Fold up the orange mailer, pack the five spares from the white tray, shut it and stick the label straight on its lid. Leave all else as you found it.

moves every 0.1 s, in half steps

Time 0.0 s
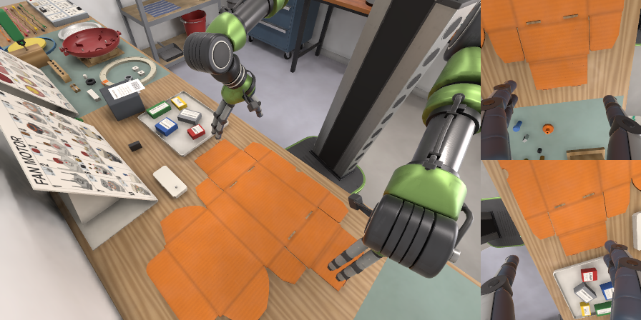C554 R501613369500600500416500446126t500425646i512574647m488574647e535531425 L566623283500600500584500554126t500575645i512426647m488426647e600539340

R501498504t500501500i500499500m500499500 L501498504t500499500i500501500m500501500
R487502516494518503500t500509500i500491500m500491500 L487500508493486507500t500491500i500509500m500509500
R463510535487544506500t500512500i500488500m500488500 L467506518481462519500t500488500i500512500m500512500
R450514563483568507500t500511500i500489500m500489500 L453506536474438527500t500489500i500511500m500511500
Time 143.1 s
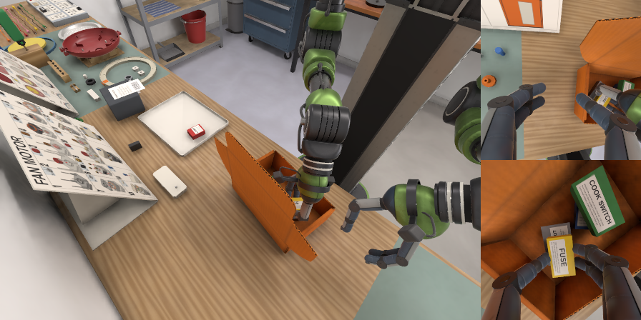C554 R537635315488599501500499600031t500477645i512524647m488525646e560582417 L560609284459590485441487579046t500532645i512469647m488468647e637583349

R500518502
R500510502
hold
hold
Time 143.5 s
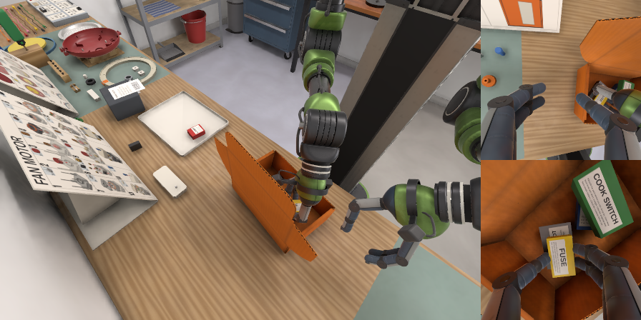C554 R537637314488599500500500600031t500477645i512524647m488525646e560582417 L560609284459590485441486579046t500532645i512469647m488468647e637583349

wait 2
Rt500511497i500488497m500491498
Rt500504499i500496499m500497499
Rt500499500i500501500m500501500
Rt500498500i500502500m500502500
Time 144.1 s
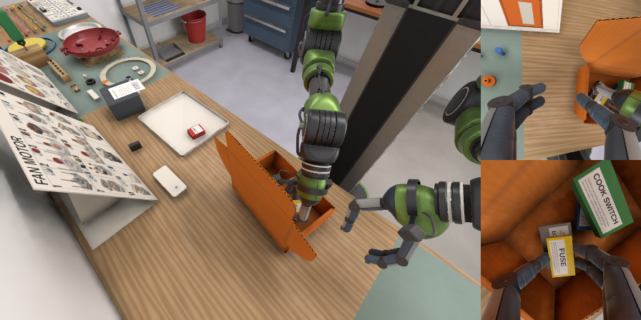C554 R537638315488599500500500600034t500475645i512526647m488527646e560582417 L560609284459590485441486579046t500532645i512469647m488468647e637583349

Rt500497500i500503500m500503500
Rt500496500i500504500m500504500
Rt500491500i500508500m500508500
Rm500505500
hold
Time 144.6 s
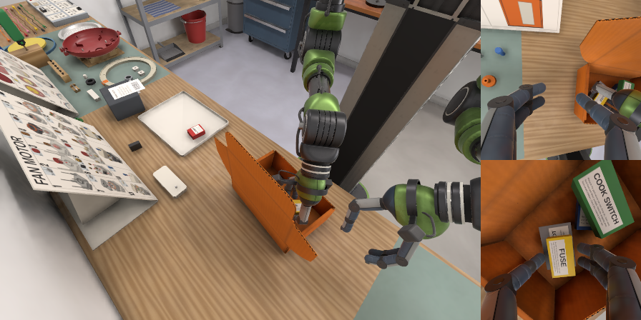C554 R537638315488599500500500600049t500467645i512533647m488533646e560582417 L560609284459590485441486579046t500532645i512469647m488468647e637583349

Ri500502500m500501500
R500490502
R500452502
R497408507
R481384530500508502500
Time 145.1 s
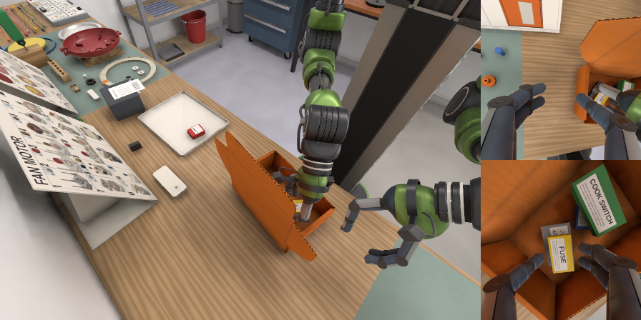C554 R537633315488599500500500600051t500466645i512534647m488533646e560582417 L560609284459590485441486579046t500532645i512469647m488468647e637583349

R463386559500518502500
R443414593502528502500
R428442614502536502500
R419470630502540502500
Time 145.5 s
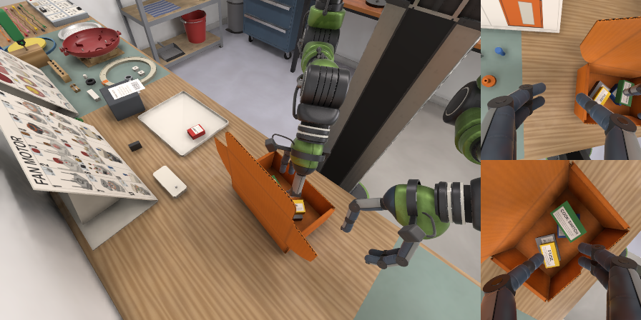C554 R530618325487599502511500599051t500465645i512534647m488534646e561583423 L560609284459590485441486579046t500532645i512469647m488468647e637583349

R413486635502542502500
R411496635503542504500
R409502633503542504500
R407504630503542504500
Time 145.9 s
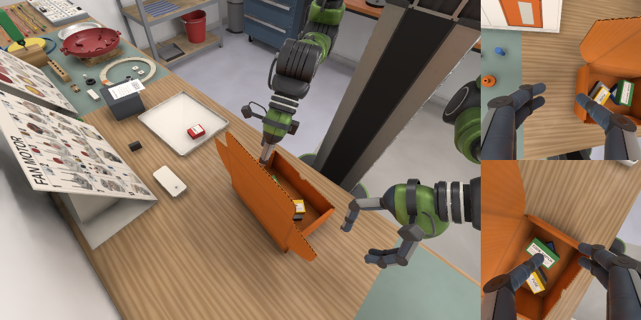C554 R518616343488599504530500595051t500465645i512534647m488534646e565583435 L560609284459590485441486579046t500532645i512469647m488468647e637583349

R402506626503542504500
R395508621503542504500
R388510617503542504500
R380510608503542504500
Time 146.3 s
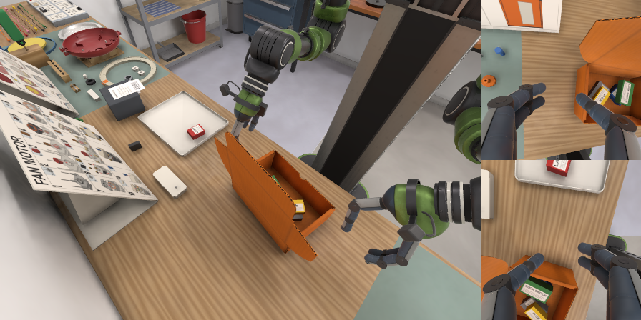C554 R501617364488599508552499585051t500465645i512534647m488534646e570583439 L560609284459590485441486579046t500532645i512469647m488468647e637583349

R373510601503540504500
R368512592503540504500
R363512586503538504500
R360512581503538504500
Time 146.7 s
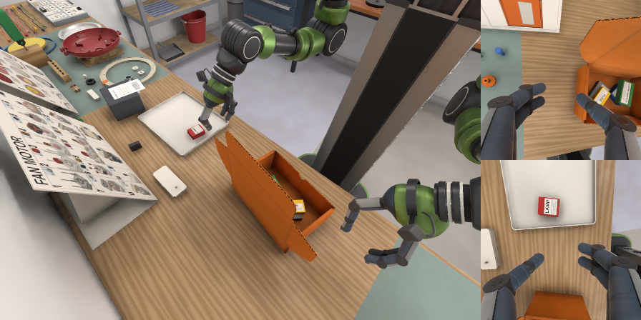C554 R484619376489599511567499574051t500465645i512534647m488534646e567583435 L560609284459590485441486579046t500532645i512469647m488468647e637583349

R363512576503536504500
R398508556501528504500
R439504535
hold
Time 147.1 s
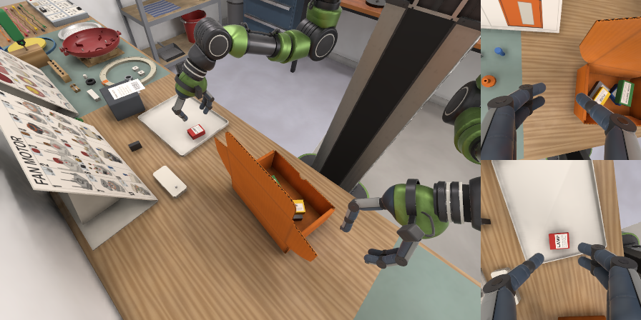C554 R465621387491599513580499560051t500465645i512534647m488534646e559583429 L559609284459590485441487579046t500532645i512469647m488468647e637583349

hold
hold
hold
R498522500t500495500i500504500m500505500
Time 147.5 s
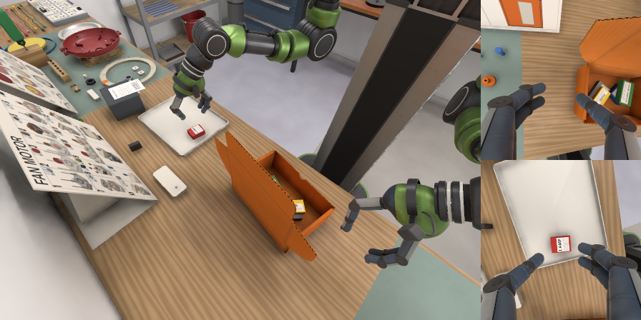C554 R464621388490599514580500560051t500465645i512534647m488534646e559583429 L560609284459590485441487579046t500532645i512469647m488468647e637583349

R498544500498500498500t500488500i500511500m500512500
R498564502495500497500m500511500
R500570502t500493500
R500574502
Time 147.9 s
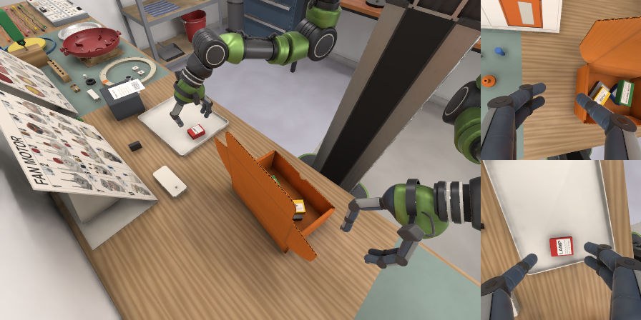C554 R463628388491599512580500559072t500455645i512544647m488544646e559583430 L560609284459590485441487579046t500532645i512469647m488468647e637583349

R502574502498498498500
R502570502
R502560502
R502540502
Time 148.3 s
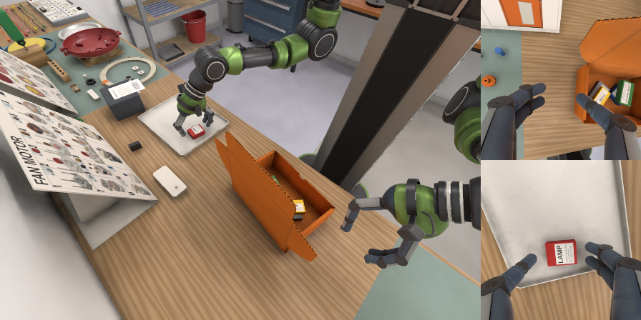C554 R463638388492599512580499560074t500454645i512545647m488545646e560583430 L560609284459590484441487579046t500532645i512469647m488468647e637583349

hold
R502508502
hold
hold
